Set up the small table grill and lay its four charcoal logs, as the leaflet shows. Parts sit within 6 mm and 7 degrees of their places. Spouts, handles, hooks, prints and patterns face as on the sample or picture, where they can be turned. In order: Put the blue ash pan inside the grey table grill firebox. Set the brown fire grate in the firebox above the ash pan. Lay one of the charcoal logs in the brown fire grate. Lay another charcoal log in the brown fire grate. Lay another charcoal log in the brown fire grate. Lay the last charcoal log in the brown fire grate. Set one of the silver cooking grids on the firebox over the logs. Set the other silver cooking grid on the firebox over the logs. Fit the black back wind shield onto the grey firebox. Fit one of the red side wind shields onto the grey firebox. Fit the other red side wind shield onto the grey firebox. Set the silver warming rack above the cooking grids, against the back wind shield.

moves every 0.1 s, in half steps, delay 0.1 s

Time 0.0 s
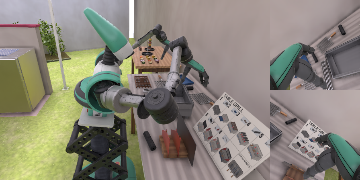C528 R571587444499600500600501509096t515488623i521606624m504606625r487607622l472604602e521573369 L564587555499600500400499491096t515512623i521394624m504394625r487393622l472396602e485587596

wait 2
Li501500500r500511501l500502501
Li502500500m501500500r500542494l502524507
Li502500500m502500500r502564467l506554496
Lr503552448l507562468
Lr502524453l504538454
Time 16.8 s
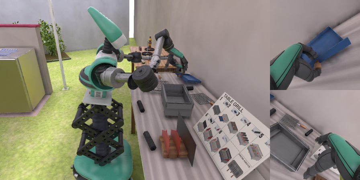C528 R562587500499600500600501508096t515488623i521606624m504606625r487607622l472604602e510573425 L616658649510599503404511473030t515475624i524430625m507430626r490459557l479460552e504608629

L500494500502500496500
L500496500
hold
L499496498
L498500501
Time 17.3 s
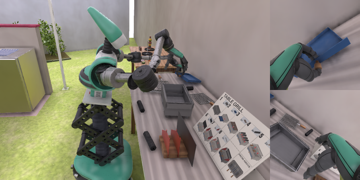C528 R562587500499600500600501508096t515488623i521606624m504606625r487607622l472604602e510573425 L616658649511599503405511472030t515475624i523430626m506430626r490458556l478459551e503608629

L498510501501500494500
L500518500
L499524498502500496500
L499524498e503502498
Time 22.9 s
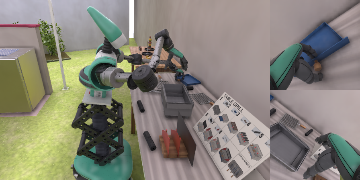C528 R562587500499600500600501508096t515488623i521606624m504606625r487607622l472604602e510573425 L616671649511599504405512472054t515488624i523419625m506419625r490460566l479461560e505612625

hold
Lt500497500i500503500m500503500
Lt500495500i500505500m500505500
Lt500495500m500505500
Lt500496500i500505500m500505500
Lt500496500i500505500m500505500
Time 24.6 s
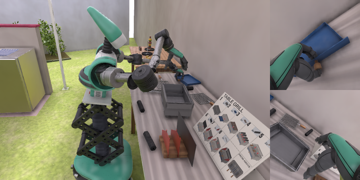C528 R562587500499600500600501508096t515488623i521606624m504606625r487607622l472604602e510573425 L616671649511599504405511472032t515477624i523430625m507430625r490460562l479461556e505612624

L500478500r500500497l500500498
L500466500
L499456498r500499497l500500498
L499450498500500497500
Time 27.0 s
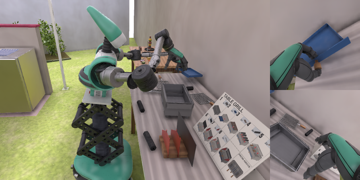C528 R562587500499600500600501508096t515488623i521606624m504606625r487607622l472604602e510572425 L615648649511599504405512472032t515476624i524429626m508429627r490458556l478459551e503604630

hold
Lt505464486m497523489r500499500l500499500
hold
hold
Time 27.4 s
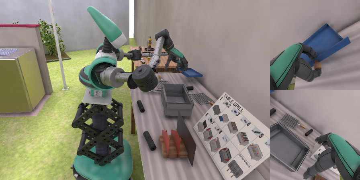C528 R562587500499600500600501508096t515488623i521606624m504606625r487607622l472604602e510572425 L616648649511599504405512472032t515476624i523429626m507429627r490458556l478459551e503604630

hold
hold
B497499500
B488497500
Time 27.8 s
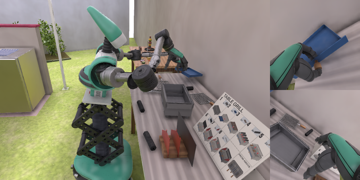C528 R562587500499600500600501508096t515488623i521606624m504606625r487607622l472604602e510572425 L616648649511599504405512472032t516476624i523429626m505429626r490457556l478458551e503604630

B476494500
B463491500
B453489499
L490484497 B445487499
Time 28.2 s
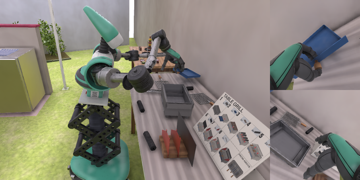C528 R554587497498600500600502508096t515488623i521606624m504606625r487607622l472604602e501572421 L608649646510599503405511472032t516476624i523429626m505429626r490457556l478458551e494604627

Lt502464486 B441486499
B439485500
B440485500
B443486500
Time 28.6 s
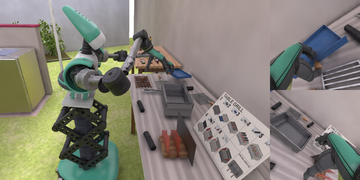C528 R528587488499600500600501508096t515488623i521606624m504606625r487607622l472604602e476572413 L582648637511599504405512472032t516476624i523429626m505429626r490457556l478458551e470604619

B450488499
B459490499
B470493500
B483496500
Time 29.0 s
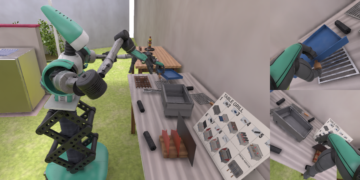C528 R506586480500600500600500508096t515488623i521606624m504606625r487607622l472604602e455572406 L560647630512599504405512472032t515476624i523429626m505429626r490457556l478458551e448604612

hold
hold
Lt502464486
hold
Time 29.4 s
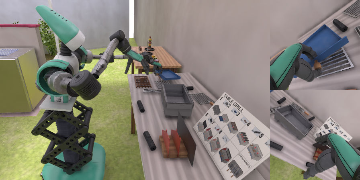C528 R502587479499600500600501508096t515488623i521606624m504606625r487607622l472604602e450572404 L557648629511599504405512472032t515476624i523429626m505429626r490457556l478458551e444604610

hold
hold
hold
hold
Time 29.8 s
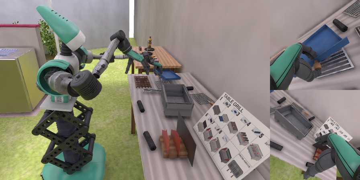C528 R502587479499600500600501508096t515488623i521606624m504606625r487607622l472604602e451572404 L557648628511599504405512472032t514476624i523429626m505429626r490457556l478458551e444604610

hold
hold
L495492496
L491490492
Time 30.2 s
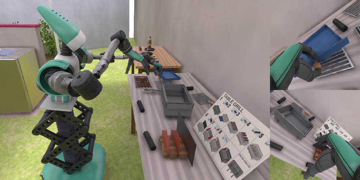C528 R503587479499600500600501508096t515488623i521606624m504606625r487607622l472604602e451572404 L557648629511599504405512472032t514476624i523429626m505429626r490457556l478458551e444604610

L488488484
L484484479
L477480470500502497500
L469476463
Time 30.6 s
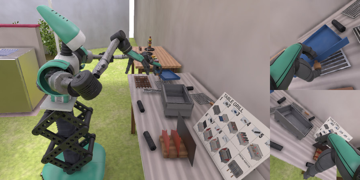C528 R503587479499600500600501508096t515488623i521606624m504606625r487607622l472604602e451572404 L555647625511599504405512472032t514476624i523429626m505429626r490457556l478458551e441605613

L463470455502502496500
L456466450
L453464445500502497500t502465486
L448462442500502497500
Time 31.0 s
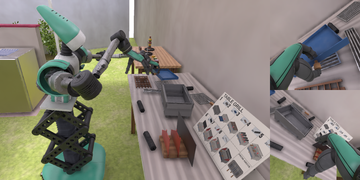C528 R503587479499600500600501508096t515488623i521606624m504606625r487607622l472604602e451572404 L547642616512599504404513473032t514476624i523429626m505429626r490457556l478458551e434605620

L445462442500502497500
L446462443500504497500
L444462444
L443466446500502497500e473486518
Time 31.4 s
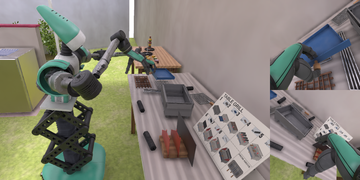C528 R503587479499600500600501508096t515488623i521606624m504606625r487607622l472604602e451572404 L536635604513599504404513475032t511477624i523430626m505429626r490457556l478458551e427604625

L440470445500502497500t506464487i499520494e475484517
L440472445500504497500
L438474446
L437478448500502497500
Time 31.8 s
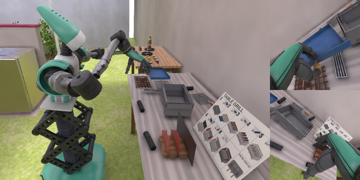C528 R503587479499600500600501508096t515488623i521606624m504606625r487607622l472604602e451573404 L523629592513599504404514477032t511477624i524430626m505429626r490457556l478458551e421601629

L436486446500504497500t507463486m500523489
L434492447500504497500
L435498449500504497500
L438502449502504496500
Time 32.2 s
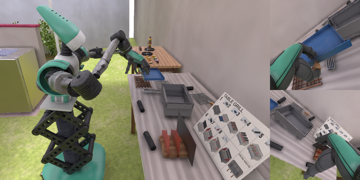C528 R502587479499600500600501508096t515488623i521606624m504606625r487607622l472604602e451572404 L509627581514599504403514479032t512477624i524431626m507429626r490457556l478458551e417600631

L441508450502504496500t507463486i497520493
L444514450500504497500
L449522451500504497500e497500502
L455526449500504497500t508463486e506506498
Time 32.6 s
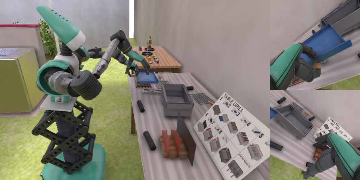C528 R502587479499600500600501508096t515488623i521606624m504606625r487607622l472604602e451572404 L496630570515599504403516482032t512477624i524430626m507429626r490457556l478458551e415601632

L465530448499506496500
L477534447501506494500
L487538447502506496500
L497538444500506497500
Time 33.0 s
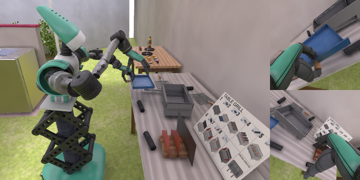C528 R502587479499600500600501508096t515488623i521606624m504606625r487607622l472604602e451572404 L489637559516599503402517486032t515477624i524430626m507430626r490457556l478458551e417604630

L509538443500506497500
L518536441501506494500
L525534440501506494500
L529532440
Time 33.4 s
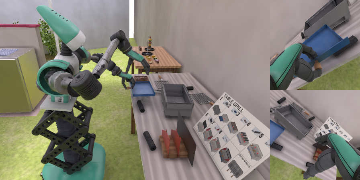C528 R502587479499600500600501508096t515488623i521606624m504606625r487607622l472604602e451572404 L490646547517598503402517490032t516477624i524430626m507430626r490457556l478458551e427613622

L530528444501504494500e543522454
L531524448501504494500
L526518455501504494500
L521514461
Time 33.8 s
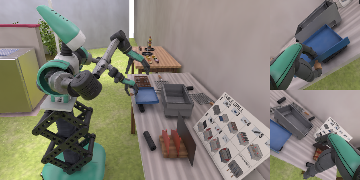C528 R503587479499600500600501508096t515488623i521606624m504606625r487607622l472604602e451572404 L497654535518598503402518493032t516477624i524430626m507430626r490457556l478458551e436619612

L517510469499502496500
L513506475499502496500
L508504484
L504500492t503463486
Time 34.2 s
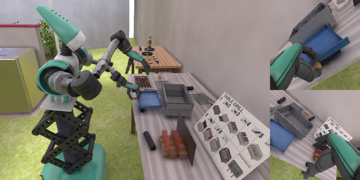C528 R502587479499600500600501508096t515488623i521606624m504606625r487607622l472604602e451572404 L501657527518598503402519495032t516477624i524430626m507430626r490457556l478458551e440622606

hold
L499494498
hold
hold
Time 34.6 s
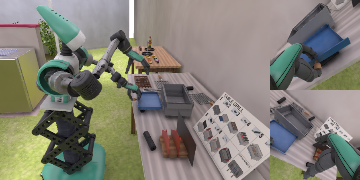C528 R502587479499600500600501508096t515488623i521606624m504606625r487607622l472604602e451572404 L502658526519598502402519495032t515477624i524430626m507430626r490457556l478458551e441622605

L500496500
L500498500
L501500502
L503504500500502497500
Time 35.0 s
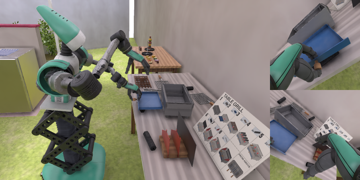C528 R502587479499600500600501508096t515488623i521606624m504606625r487607622l472604602e451572404 L502658526519598502402519495032t515477624i524430626m506430626r490457556l478458551e441622605

L504506502499502498500
L504506502
L504504502
L506502501
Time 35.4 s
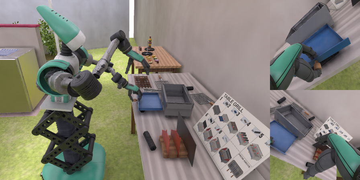C528 R503587479499600500600501508096t515488623i521606624m504606625r487607622l472604602e451572404 L503660526518598502402518496032t514477624i524430626m506430626r490457556l478458551e440623605

L508498501499502496500
L510496500
L510496500
L509496495
